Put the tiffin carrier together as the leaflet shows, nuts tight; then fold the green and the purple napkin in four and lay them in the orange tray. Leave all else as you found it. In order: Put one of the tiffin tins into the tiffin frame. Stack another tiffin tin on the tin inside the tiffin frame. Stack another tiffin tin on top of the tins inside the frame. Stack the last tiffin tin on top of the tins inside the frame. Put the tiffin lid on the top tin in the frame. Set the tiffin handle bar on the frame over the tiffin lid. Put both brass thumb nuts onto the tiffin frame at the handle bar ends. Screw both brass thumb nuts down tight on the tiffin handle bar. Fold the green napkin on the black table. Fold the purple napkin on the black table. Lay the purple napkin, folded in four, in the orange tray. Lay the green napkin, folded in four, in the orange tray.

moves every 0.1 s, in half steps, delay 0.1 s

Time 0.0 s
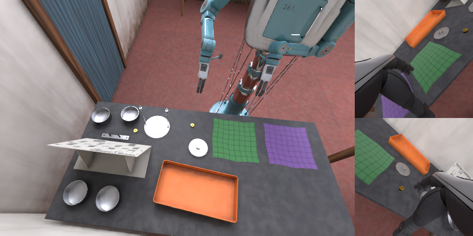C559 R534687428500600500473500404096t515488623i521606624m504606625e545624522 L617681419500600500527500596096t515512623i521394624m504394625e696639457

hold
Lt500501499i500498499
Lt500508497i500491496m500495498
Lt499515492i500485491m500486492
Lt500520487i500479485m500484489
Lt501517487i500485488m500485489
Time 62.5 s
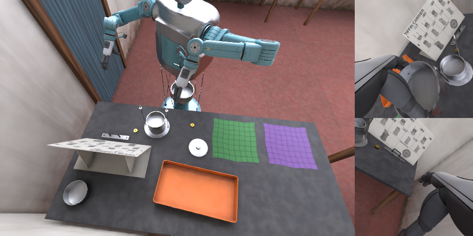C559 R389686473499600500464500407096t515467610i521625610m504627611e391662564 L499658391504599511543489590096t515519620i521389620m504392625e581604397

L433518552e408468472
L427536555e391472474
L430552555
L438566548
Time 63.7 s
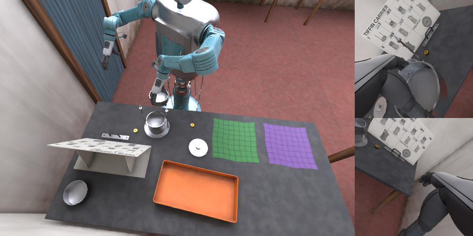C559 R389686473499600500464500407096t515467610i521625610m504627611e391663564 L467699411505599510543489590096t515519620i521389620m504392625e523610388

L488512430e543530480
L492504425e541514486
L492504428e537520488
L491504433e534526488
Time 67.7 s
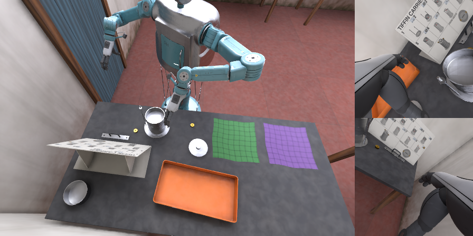C559 R389686473499600500464500407096t515467610i521625610m504627611e391663564 L497679369503600507542492590096t515534609i522372609m504372611e579619391

L596464463497498500500
L598466462497498500500
L598468462
L596468463497500500500
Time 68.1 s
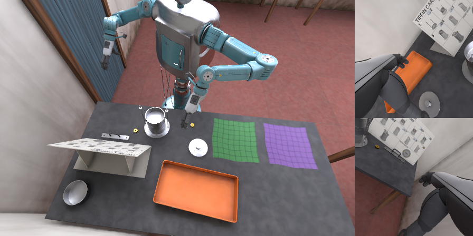C559 R389686473499600500464500407096t515467610i521625610m504627611e391663564 L518671361502600505542495591096t515534609i522372609m504372611e597630403

L595468462
L596468460497498500500e533548543
L598468462
L596468463497498500500
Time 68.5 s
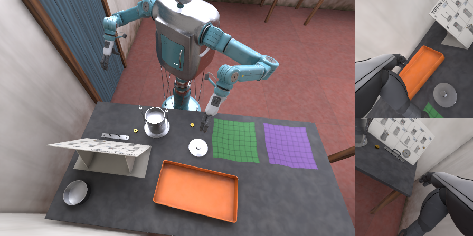C559 R389686473499600500464500407096t515467610i521625610m504627611e391662564 L536665355501600504541497591096t515534609i522372609m504372611e604638411

L596468463
L595466462497500500500e508518516
L594468464e506514512
L584472466497498498500e500508503
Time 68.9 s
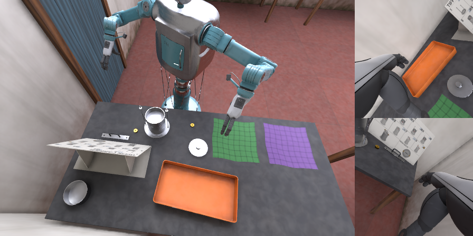C559 R389686473499600500464500407096t515467610i521625610m504627611e391663564 L559657346500600502541498591096t515534609i522372609m504372611e607644417

L572476472497498498500
L554480479
L537486485
L519494492
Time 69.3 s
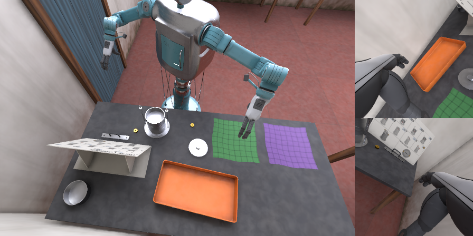C559 R389686473499600500464500407096t515467610i521625610m504627611e391663564 L572653342500600501540499592096t515534609i522372609m504372611e607644417

hold
hold
L500500500499500502500
L500500500
hold
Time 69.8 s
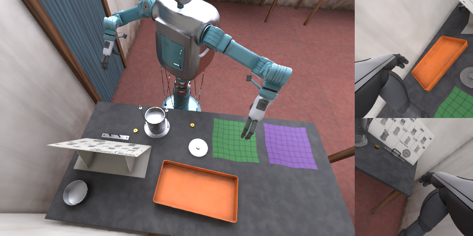C559 R389686473499600500464500407096t515467610i521625610m504627611e391663564 L573653341500600500540500592096t515534609i522372609m504372611e607644417

hold
Le505490504
Le511480511
Le513472513
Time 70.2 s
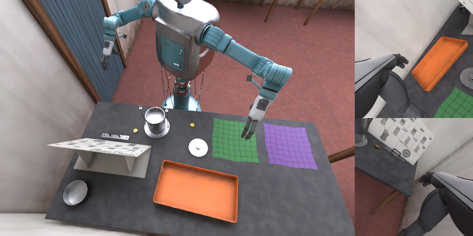C559 R389686473499600500464500407096t515467610i521625610m504627611e391663564 L573653341500600500540500592096t515534609i522372609m504372611e609642418

Le511474511
Le510476510
Le510476510
Le510474510
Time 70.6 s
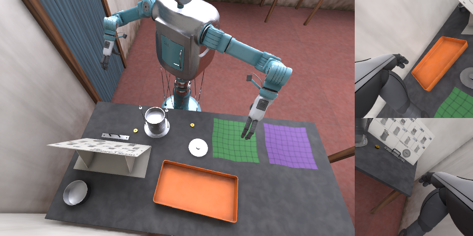C559 R389686473499600500464500407096t515467610i521625610m504627611e391663564 L572653341500600500540500592096t515534609i522372609m504372611e611637421

Re500498500 Le507472510
Le507472513
L500500500e505472509
Le506470512
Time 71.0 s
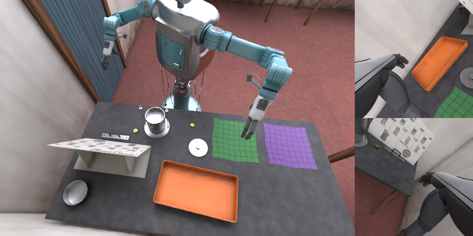C559 R389686473499600500464500407096t515467610i521625610m504627611e391662564 L573653341500600500540500592096t515534609i522372609m504372611e612631423

Le506466515
Le505466514
Le503466510
Le501462511
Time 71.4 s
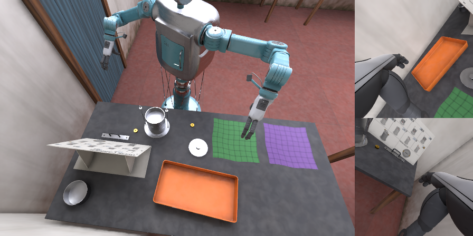C559 R389686473499600500464500407096t515467610i521625610m504627611e391662564 L573653341500600500540500592096t515534609i522372609m504372611e613623425

Le500462510
Le499462512
hold
hold
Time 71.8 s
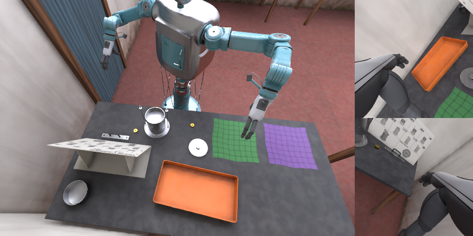C559 R389686473499600500464500407096t515467610i521625610m504627611e391662564 L572653341500600500540500592096t515534609i522372609m504372611e613616427

hold
hold
B502500498
B507501491
B516502481
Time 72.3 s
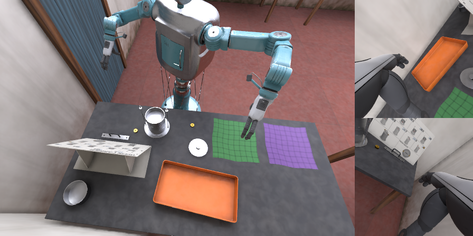C559 R389686473499600500464500407096t515467610i521625610m504627611e391662564 L572653341500600500540500592096t515534609i522372609m504372611e612616427

B525502469
B534502458
B541502449
B547503441
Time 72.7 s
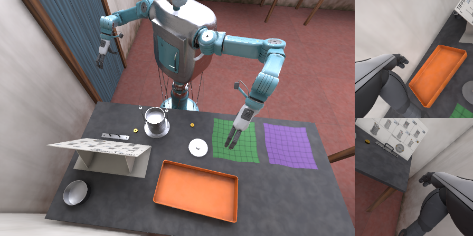C559 R380685476499600500455500410096t515467610i521625610m504627611e390662566 L551653328499600500548500588096t515534609i522372609m504372611e598616410

B553503434
B557503429
B559502426
B560502424
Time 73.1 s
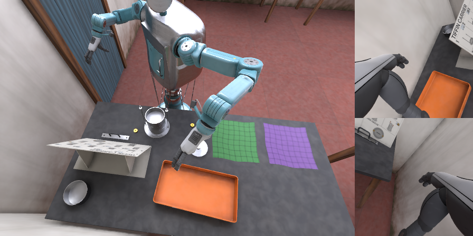C559 R358686486499600500436500423096t515467610i521625610m504627611e389662572 L491653303500600500567500574096t515534609i522372609m504372611e550616368

B560502424
B559502426
B556502430
B552503436
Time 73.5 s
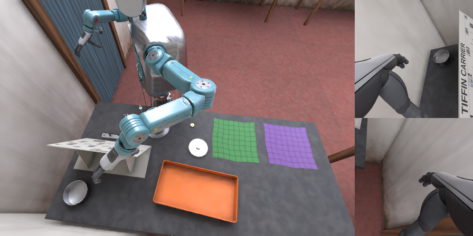C559 R342686500499600501422500438096t515467610i521625610m504627611e390662577 L434653293500600501581500559096t515534609i522372609m504372611e512616347

B546503443
B539502451
B531502460
B523502471
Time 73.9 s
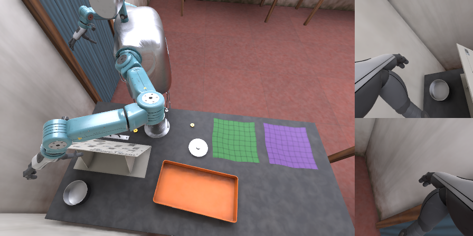C559 R328686516499600501411500454096t515467610i521625610m504627611e391662582 L378653295500600500591500542096t515534609i522372609m504372611e462616332

B514501482
hold
hold
hold
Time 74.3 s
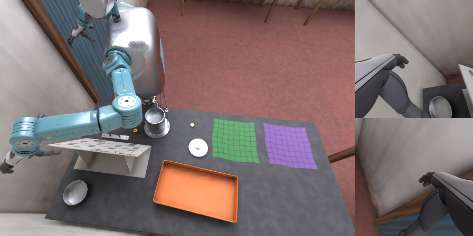C559 R326686520500600501409500458096t515467610i521625610m504627611e391662583 L365653297500600500593500538096t515534609i522372609m504372611e455616331

hold
hold
hold
hold
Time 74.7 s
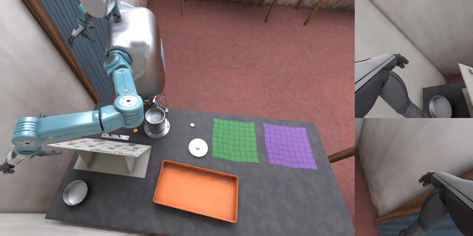C559 R326686520499600501409500458096t515467610i521625610m504627611e391662583 L366653297500600500593500538096t515534609i522372609m504372611e455616331

L501512483501500498500
L501526463502500494500
L500542447502498491500
L502556441503498490500
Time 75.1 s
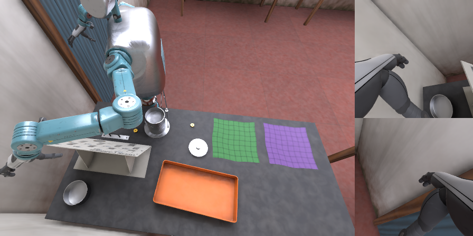C559 R326686520499600501409500458096t515467610i521625610m504627611e391662583 L366656292503600501592497538096t515534609i522372609m504372611e451618329

L503568444503498492500
L502576451502498494500
L501580466499498494500
L501582478
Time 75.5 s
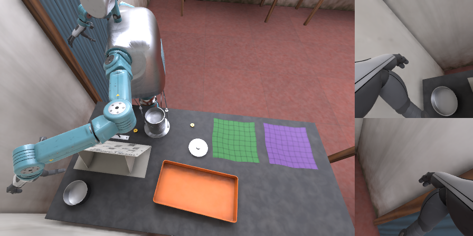C559 R326686520499600501409500458096t515467610i521625610m504627611e391662583 L367671281508600504592491539096t515534609i522372609m504372611e445621327

L500584490500500497500
L501584496
L498584499
L500584500
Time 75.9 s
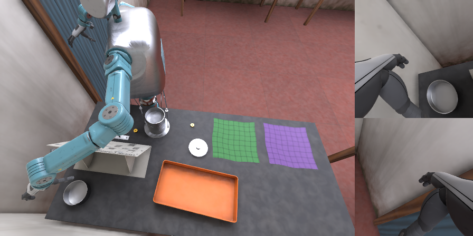C559 R326686520499600501409500458096t515467610i521625610m504627611e391662583 L367689279510599504591489539096t515534609i522372609m504372611e441624326

L500586500
L500584500
L500580500
L500574500
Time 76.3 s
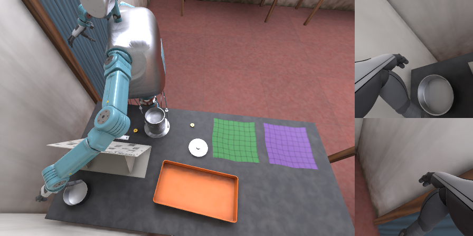C559 R326686520499600501409500458096t515467610i521625610m504627611e391662583 L367708279510599504591489539096t515534609i522372609m504372611e436628325

L500566500
L500556500
L500546500
L500536500
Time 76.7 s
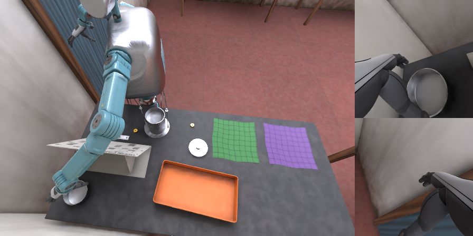C559 R326686520499600501409500458096t515467610i521625610m504627611e391662583 L367721279510599504591489539096t515534609i522372609m504372611e430633324

L500520500
L500506500
hold
hold
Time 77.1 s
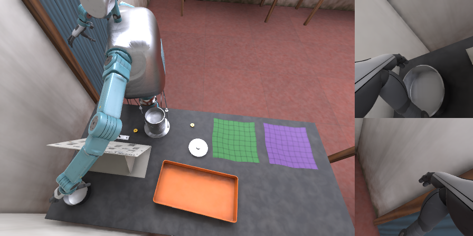C559 R326686520499600501409500458096t515467610i521625610m504627611e391662583 L367725279510599504591489539096t515534609i522372609m504372611e429634324

L500514500t500498503i499504503m501503503
L498528499502500501500t500496504i499506504m501505504
L498534499t500495504i500505504m500505504
L498532499i500504504m500505504
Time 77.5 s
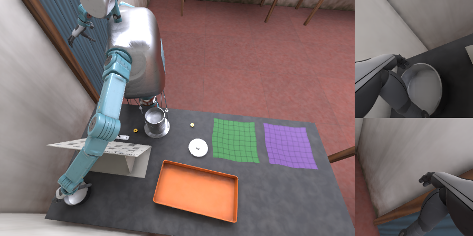C559 R326686520499600501409500458096t515467610i521625610m504627611e391662583 L367730279509599505591490539096t515530612i521377613m504377614e426637324

L500520500i500504504m500505504
Lt500498501i500506504m500505504
Lt500498501i500507504m500505503
Lt500497502i500507504m500506504
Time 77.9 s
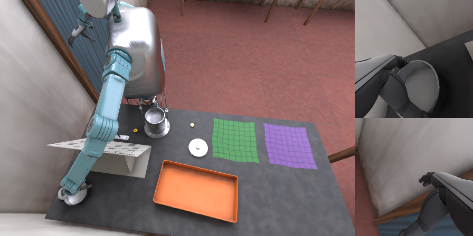C559 R326686520499600501409500458096t515467610i521625610m504627611e391662583 L367732279509599505591490539096t516527614i521383617m504382619e425638325

Lt500497502i500505503m500505503
Lt500496503i500499500m500505503
Lm500505503
Lt500501499m500505503
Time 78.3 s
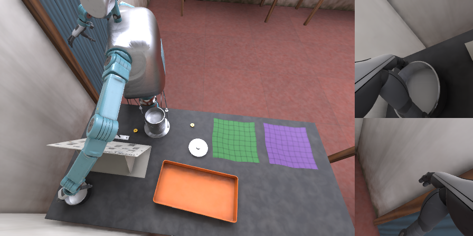C559 R326686520499600501409500458096t515467610i521625610m504627611e391662583 L367732279509599505591490539096t515523617i521385619m504389623e425638325

Lm500505502
Lt500500499i500503501m500501500
Lt500493503i500505502
Lt499489505i500507503m500501500
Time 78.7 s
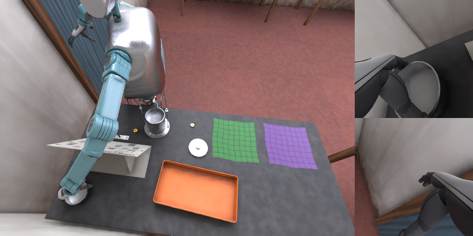C559 R326686520499600501409500458096t515467610i521625610m504627611e391662583 L367732279509599505591490539096t516523617i521387620m504391624e425638325

Lt500489505i500506503m500504501
Lt500492503i500506502m500505501
hold
hold
L500480500
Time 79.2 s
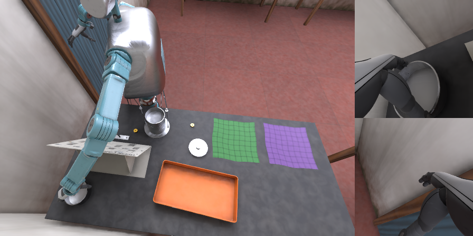C559 R326686520499600501409500458096t515467610i521625610m504627611e391662583 L367732279510599505591489539096t516519619i521389620m504391624e425638325

L499458502
L500438500499500502500
L500428500t498496501i499506503m500506501
L500412500
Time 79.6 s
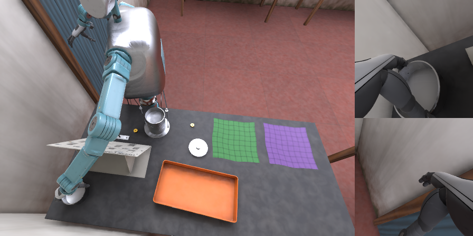C559 R326686520499600501409500458096t515467610i521625610m504627611e391662583 L367724279509599504591490539096t516518619i521388620m504391624e429634324

L500400500
L500392500e542472505
L500390500e536480505
L500390500
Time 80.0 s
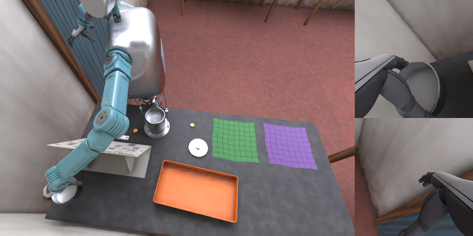C559 R326686520499600501409500458096t515467610i521625610m504627611e391662583 L367701279509600504591490539096t516519619i521387620m504391624e440626325

L500390500
L500388500
L500388500
L500390500
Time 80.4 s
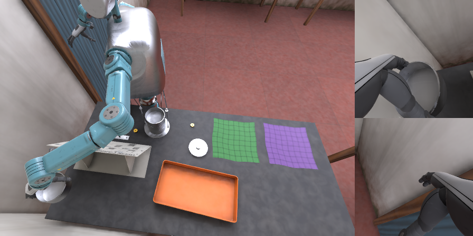C559 R326686520499600501409500458096t515467610i521625610m504627611e391663583 L367677279509600504591490539096t516519619i521387620m504391624e444623326

L498392503
L491398518500504500500
L482412539500508500500
L473444568501512498500
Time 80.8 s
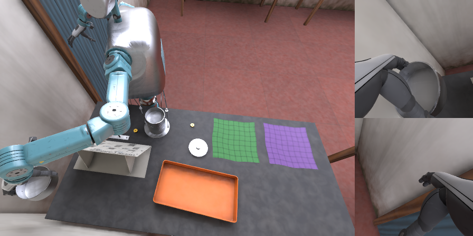C559 R326686520499600501409500458096t515467610i521625610m504627611e391663583 L366654281509600504592490538096t516519619i521387620m504391624e441622326

L463478590501516498500
L459500599500518500500
L457508601500518500500e494508498
L459510602502518501500
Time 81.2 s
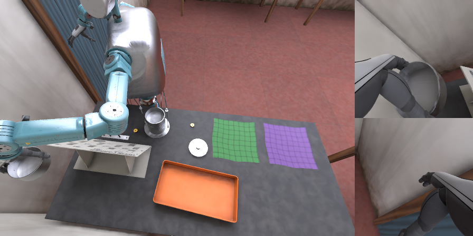C559 R326686520499600501409500458096t515467610i521625610m504627611e391662583 L358650300510599502596490527096t516519619i521387620m504391624e440622326

L458508604502518501500
L459510602503518500500t498497501i499508503m501506501
L457510601503520500500
L457510601502520501500
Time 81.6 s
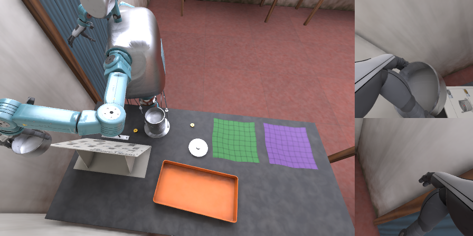C559 R326686520499600501409500458096t515467610i521625610m504627611e391662583 L350652319510599502598490515096t515519619i521387620m504391624e437624325

L459510602500518500500
L459510602501518498500
L457508601503518500500
L457508601502518501500
